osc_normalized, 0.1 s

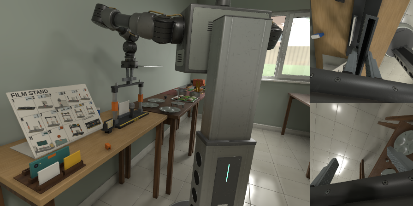R 543 -250 369, 0 0 -100, 0 100 0, 110. L 468 411 297, 0 0 -100, -55 -84 0, 19. Camera -754 396 417, 96 -14 -23, -13 -99 4

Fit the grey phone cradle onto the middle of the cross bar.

[0.000, 0.000, 0.000, 0.000, 0.000, 0.000, -1.00, 0.004, -0.003, 0.000, 0.000, 0.000, 0.000, 0.46]
